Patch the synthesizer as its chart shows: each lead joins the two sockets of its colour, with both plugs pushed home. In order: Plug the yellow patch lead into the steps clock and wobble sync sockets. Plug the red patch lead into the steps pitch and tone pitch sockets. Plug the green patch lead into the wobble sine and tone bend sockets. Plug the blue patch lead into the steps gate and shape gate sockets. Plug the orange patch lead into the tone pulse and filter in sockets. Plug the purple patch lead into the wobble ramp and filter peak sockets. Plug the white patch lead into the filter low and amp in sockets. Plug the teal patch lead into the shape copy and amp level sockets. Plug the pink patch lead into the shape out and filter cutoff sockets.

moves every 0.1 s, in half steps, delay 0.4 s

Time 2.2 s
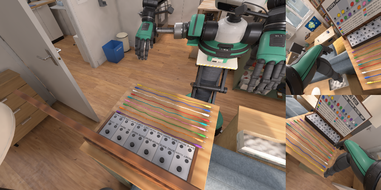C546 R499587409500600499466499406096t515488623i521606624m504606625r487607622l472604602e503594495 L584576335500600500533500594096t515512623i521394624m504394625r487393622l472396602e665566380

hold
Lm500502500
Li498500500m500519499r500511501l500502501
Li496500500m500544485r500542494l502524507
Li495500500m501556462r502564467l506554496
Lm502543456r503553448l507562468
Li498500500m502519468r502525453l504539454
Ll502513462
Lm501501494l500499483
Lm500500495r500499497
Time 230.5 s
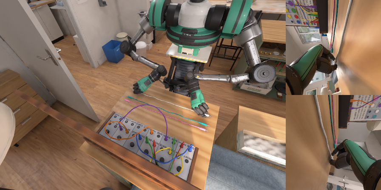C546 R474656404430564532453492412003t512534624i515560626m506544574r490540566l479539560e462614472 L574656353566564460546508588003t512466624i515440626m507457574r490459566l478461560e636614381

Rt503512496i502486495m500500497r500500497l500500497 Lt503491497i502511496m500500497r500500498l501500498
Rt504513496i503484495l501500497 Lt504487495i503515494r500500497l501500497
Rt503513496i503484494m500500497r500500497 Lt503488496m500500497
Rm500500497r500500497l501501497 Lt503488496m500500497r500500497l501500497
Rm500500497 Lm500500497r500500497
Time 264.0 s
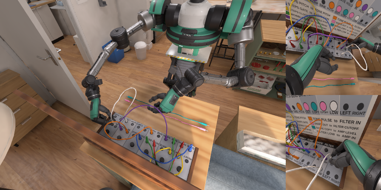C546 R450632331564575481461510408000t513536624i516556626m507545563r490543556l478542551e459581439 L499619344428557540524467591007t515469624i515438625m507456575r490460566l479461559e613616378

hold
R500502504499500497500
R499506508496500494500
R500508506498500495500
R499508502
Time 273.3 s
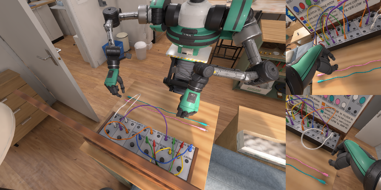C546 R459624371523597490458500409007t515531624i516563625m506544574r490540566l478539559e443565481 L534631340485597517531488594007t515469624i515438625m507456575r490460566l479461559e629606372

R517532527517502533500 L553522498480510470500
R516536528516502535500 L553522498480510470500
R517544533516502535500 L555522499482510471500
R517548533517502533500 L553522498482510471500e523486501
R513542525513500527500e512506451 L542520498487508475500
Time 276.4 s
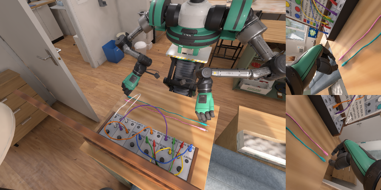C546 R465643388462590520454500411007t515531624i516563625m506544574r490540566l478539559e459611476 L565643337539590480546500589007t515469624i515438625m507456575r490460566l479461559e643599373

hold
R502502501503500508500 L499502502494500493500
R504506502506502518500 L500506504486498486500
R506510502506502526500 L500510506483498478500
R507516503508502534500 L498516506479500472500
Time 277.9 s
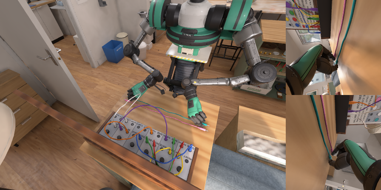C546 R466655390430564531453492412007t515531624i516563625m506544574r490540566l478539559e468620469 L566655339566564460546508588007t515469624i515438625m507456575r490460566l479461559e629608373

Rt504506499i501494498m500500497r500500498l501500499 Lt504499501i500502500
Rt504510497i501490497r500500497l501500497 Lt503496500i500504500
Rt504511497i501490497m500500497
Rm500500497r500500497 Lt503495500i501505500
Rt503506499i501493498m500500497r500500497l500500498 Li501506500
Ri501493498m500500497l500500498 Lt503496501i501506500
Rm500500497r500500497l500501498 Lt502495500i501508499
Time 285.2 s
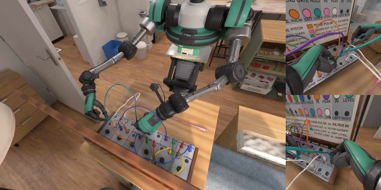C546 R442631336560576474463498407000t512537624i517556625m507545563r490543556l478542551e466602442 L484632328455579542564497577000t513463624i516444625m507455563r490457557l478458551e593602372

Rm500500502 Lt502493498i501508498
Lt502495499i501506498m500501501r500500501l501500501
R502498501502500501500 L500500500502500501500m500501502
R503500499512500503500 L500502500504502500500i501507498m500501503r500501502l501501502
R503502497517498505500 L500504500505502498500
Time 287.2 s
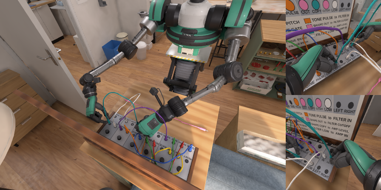C546 R443635336558579480463504407000t513536624i516557625m506544566r490542559l479541553e467599440 L484636328456578544565494576000t514464625i516445626m507455564r490457556l479458551e591603373

R501510498t500506499i501494498r500500499 L500514500
R501506498t502502500i500499500 L502516501
R501504498 L503516499
Rt502502500i500499500
Rt501501501i500499501m500499508r500498508l500498507 L502512501
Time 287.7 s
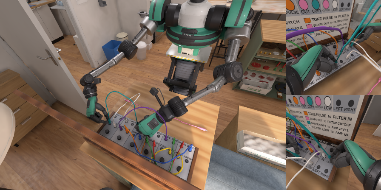C546 R443637336558579480463504407000t514540623i517553624m506544566r490542559l479541553e467600439 L484637328456578544565494576000t514464625i516445626m507455563r490457556l479458551e591603373

hold
Rt501502501i500498501
Rt501503499i500497499r500500502l500500501
Rt501509497i501491497m500500498r500501498l501501498
Rt501507498i501493498m500500497r500500497
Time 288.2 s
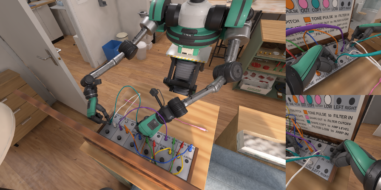C546 R443637336558579480463504407000t515540624i517553625m506544567r490541560l479540554e468600439 L484638328456578544565495576000t514464625i516445626m507455563r490457556l479458551e591603373

Rt501505499i501495499m500500497r500500497l501500497
Rm500500497r500500498l500500498 Lt502486495
R499500502495500496500t501503499i500497499m500500499 L504508502498498504500t502488496i502510496m499500501r500500501l500500501
R498500504488500493500t501498499i499503499m500500501r500500501l500500501 L506500502495498511500t501495498i501503498m499501505r500500503l501501503e526514500
R499494502490500494500t501492500i499509500m500500504r500500502 L505496504496500509500t501502500i500496500m499501509r500502508l501502507
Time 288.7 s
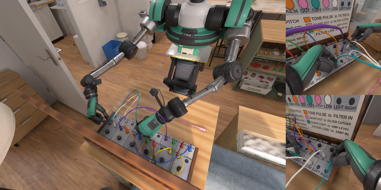C546 R443637336558579480463504407000t514541624i517552626m506543572r490540564l479540558e468600439 L484638328456578544565495576000t514464625i516445626m507455563r490457556l479458551e591603373

R503486499494500498500t501492500i499511500m500500504l500499502 L503494503t501504500i499494500m500501505r500502505l500502505
R504484500t500494500i499508500r500500502l500500502 L499490502t501504500m500500502r500501503l499501504
R504484500r500500502 L498488504m500500502r500500502l499501503
R504488500 L498490504t500501500l499501504
Lr500500502l500501505
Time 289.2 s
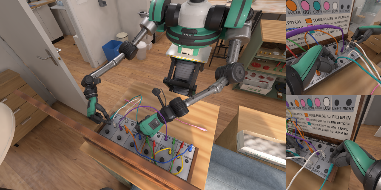C546 R442637336561576476463500407000t515538624i516554625m506543571r490540564l479539557e468601441 L484637328452577542565499576000t514464624i516443625m506456568r490458559l480459553e594604373

Lm500500502r500500502l500501505
Lm500500502
L500500500499500502500l500500502
hold
Rt500504500i500497500 Lt500495500i501505500l500499498
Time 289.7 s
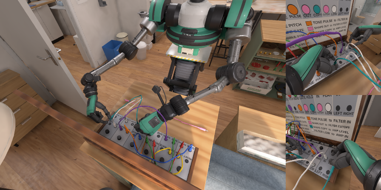C546 R444634336561575475463499407005t515533624i516561625m506544574r490540566l479539559e467602442 L484635329452577542565500576006t515468624i516438626m506456572r490459564l478461560e595604373

R499500497500502500500i500496500 L497502501
Rt500504500 Lt500495500i501506500
Rt500504500i501496500 Lt500495500i500506500l500500499
R500500500t500504500i501496500 L499500502t499500500i500505500
R500502500t500504500i501496500 L499502502t500495499i500505499
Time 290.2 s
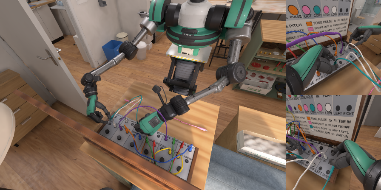C546 R443634336561575475463499407003t515534624i516560625m506544574r490540566l479539559e467602442 L484635329451577541565500576003t515466625i516440626m506456574r490459566l479461561e595604373

R500506500t500504500i500496500 L499508502t501489497i502510496m500500498r500500498l500500498
R500510500i500497500 L500512500t501485495i502514494m500500497r500500497l501500497
R500512500t500504499i500495499m500500499r500500499 L500518500i502513495
R498514499t501509497i502490497m500500497r500500497l500500498 L500524500m500500497r500500497l501499498
R498516499t501511496i502489496l501500497 L502528501t500487496i502512496m500500497r500500497l500500498
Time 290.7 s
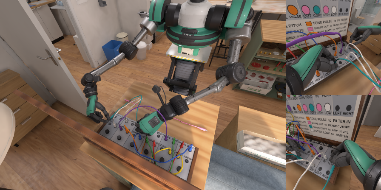C546 R443634336561575475462499407000t515540624i517555625m506544574r490540566l479539559e467602441 L484635329451577541565500576000t515464625i516445626m506456574r490459566l479461559e595604373

R499516497t500505499i501495499m500500497r500500497 L500532500t499491497i501509497m500500497l500500498
R500514496m500500497r500500497l501500498 L501534498m500500497r500500497l500500498
R495508496t500504499i500496499m500500497l500501498 L503534497
Rr500501498
R496502500 L504532502
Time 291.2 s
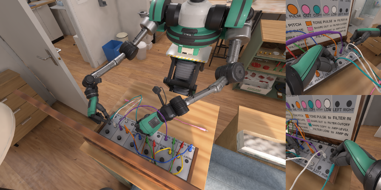C546 R443637336561575475462499407000t515542624i517552626m506544572r490540564l479539558e468602441 L484636329450576541565502576000t517462625i516445626m506456570r490459562l479460556e594605374

R499502502r499501500 L505532504
R501502498m500500501l500500501 L502532505
R502500496 L500528504
R500492496 L501520503
R497488497i501497499 L501514503r499499500
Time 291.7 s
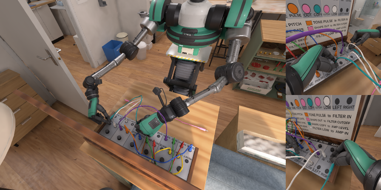C546 R443639336561575475462499407000t515541625i517552626m506544568r491541560l479540555e468602441 L484636328450576541565502576000t518463625i516446626m506456567r491459559l479460553e594605374

hold
hold
Rt500504498i500499499r500500501
Rt500502499i500501500m500500502r500500502l501499501
Rm500500503r500500503l501499502
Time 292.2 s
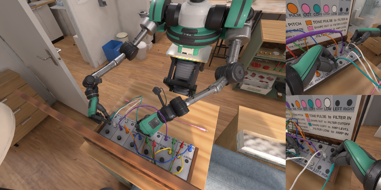C546 R443637336561575475462499407000t515541625i517552626m506544569r490541561l478540556e468603441 L484636328450577541565501576000t517463625i516446626m506456567r490459559l479460553e594605374

Ri500501500m500500503l500499502
Rm500500502r500500502
Rl500500501
Rm500500501
hold
L502522501
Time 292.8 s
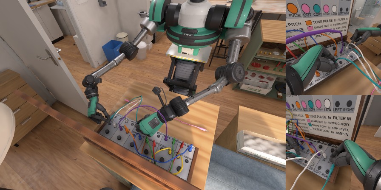C546 R443637336561575475462499407000t514539625i517551625m506544573r490541564l478539558e468602441 L484636328451577541565501576000t517463625i516446626m506456567r490459559l479460554e594605374

L502526501
L499528502
L499530502
R497502497 L502530501
L504530500
L504530502
L503530503
L500522506
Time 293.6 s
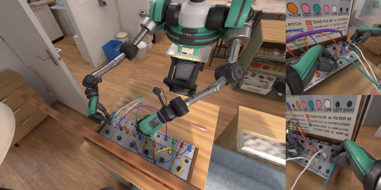C546 R444637336561575475462499407000t514539625i517551625m506544573r490541565l478539558e468602441 L484636328450576541565502576000t518464625i516446626m506456567r490459559l479460553e594605374

L500520506
L500512504
L501508503
hold
Ri500502500 L501508503
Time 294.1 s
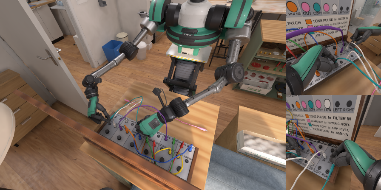C546 R443637336561575475462499407000t514539625i517551625m506544573r490541565l478539558e468602441 L484637328450577541565502576000t517463625i516446626m506456567r490459559l479460553e594605374

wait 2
Lt500488497i502510497m500500499l500499500
Lt500487496i502512496m500499498r500499499l500499499
Lt500486495i502513495r500499498
Lm500499498r500499498l500499498
hold
Rt500502498
Lt500486496m500500498r500499499
